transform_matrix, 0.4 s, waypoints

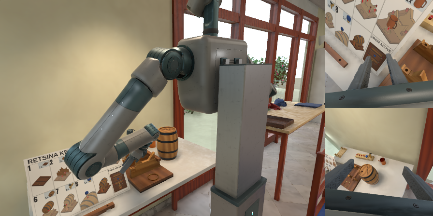R 410 -434 589, 60 54 -59, 36 -84 -40, 128. L 349 302 131, 49 36 -79, 73 -66 15, 39. Base. Camera -463 671 636, 77 -60 -21, -62 -78 -3
right matrix: 0.714 0.364 0.598 0.410 -0.026 -0.840 0.542 -0.434 0.700 -0.402 -0.590 0.589; gripper: 0.128
left matrix: 0.474 0.734 0.486 0.349 0.655 -0.663 0.363 0.302 0.589 0.146 -0.795 0.131; gripper: 0.039
base: 0.000 0.000 0.000

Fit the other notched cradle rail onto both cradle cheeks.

right matrix: 0.714 0.364 0.599 0.410 -0.025 -0.841 0.541 -0.434 0.700 -0.401 -0.591 0.589
left matrix: 0.183 0.964 0.193 0.288 0.833 -0.256 0.490 0.410 0.521 0.071 -0.850 0.087
